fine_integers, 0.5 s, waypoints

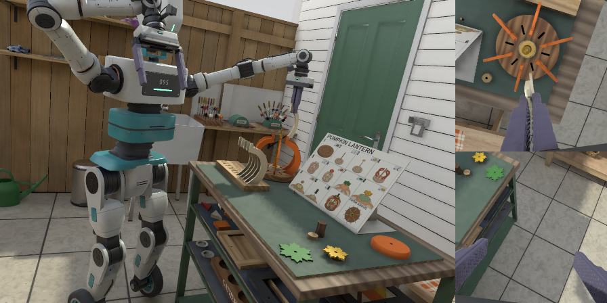R 442 -252 401, 49 -9 -87, -17 -99 0, 128. L 491 540 335, 0 2 -100, -100 9 0, 5. Base. Camera 1191 -903 459, -57 78 -24, 77 61 16
44174,-25199,40097,29781,-2532,8000,12800,49136,54005,33475,-21078,23132,172,501,0,0,0

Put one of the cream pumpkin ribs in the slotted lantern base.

44123,-25110,40111,29771,-2534,7891,12800,48385,53664,21675,-22158,22130,28,2,1,-3,-1
